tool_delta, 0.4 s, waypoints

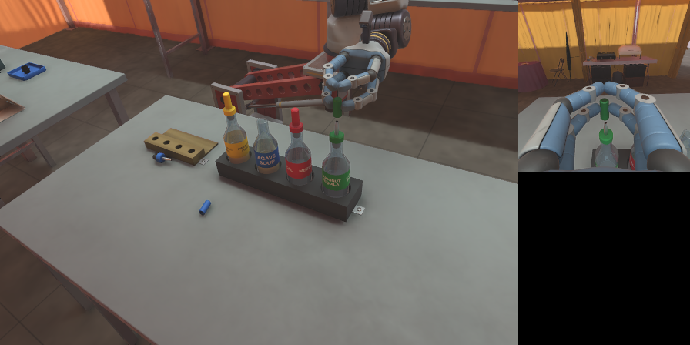R 100 317 545, -54 6 -84, -84 1 55, 0, tips 18 -6 146, 18 7 146, -18 14 147, -18 -13 147. Base. Camera 582, -9 66 75, 99 13 0

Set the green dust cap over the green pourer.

R491501499499503499500t500502499i500496498m500495498r500505499 B500500500
